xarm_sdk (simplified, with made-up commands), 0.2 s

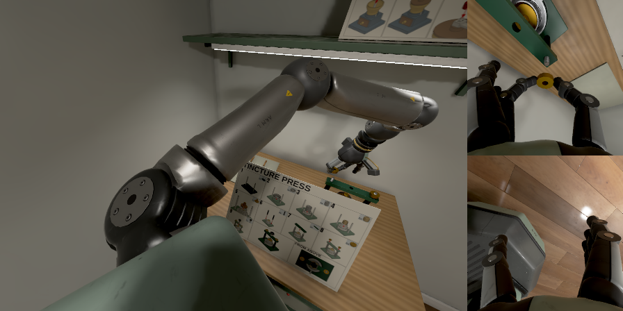R 67 -351 375, 9 -12 -99, -43 -90 7, 126, tips 0 -75 145, 23 74 147, 0 74 147, -23 74 147. L 681 222 1048, 9 22 -97, -94 35 -1, 23, tips 0 22 145, 23 -78 145, 0 -19 146, -23 -85 142. Base. Head 58 41. Camera 99 70 1499, 41 64 -65, 84 -54 0
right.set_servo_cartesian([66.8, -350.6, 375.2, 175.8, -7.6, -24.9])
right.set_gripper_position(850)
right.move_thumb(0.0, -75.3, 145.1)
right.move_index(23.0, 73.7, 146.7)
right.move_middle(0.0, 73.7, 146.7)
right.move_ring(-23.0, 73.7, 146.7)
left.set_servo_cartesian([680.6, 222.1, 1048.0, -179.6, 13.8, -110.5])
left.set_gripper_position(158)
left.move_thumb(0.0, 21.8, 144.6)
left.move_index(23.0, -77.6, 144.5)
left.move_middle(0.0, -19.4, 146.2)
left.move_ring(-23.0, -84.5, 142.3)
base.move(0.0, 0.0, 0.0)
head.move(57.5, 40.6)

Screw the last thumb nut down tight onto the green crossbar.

right.set_servo_cartesian([66.8, -350.7, 375.2, 175.7, -7.7, -24.9])
right.move_index(23.0, 73.6, 146.8)
right.move_middle(0.0, 73.6, 146.8)
right.move_ring(-23.0, 73.6, 146.8)
left.set_servo_cartesian([681.7, 215.2, 1047.2, -179.5, 12.3, -110.0])
left.set_gripper_position(60)
left.move_thumb(0.0, 9.9, 140.6)
left.move_index(23.0, -77.6, 145.5)
left.move_middle(0.0, -0.7, 139.1)
left.move_ring(-23.0, -81.5, 144.3)
head.move(57.4, 40.6)
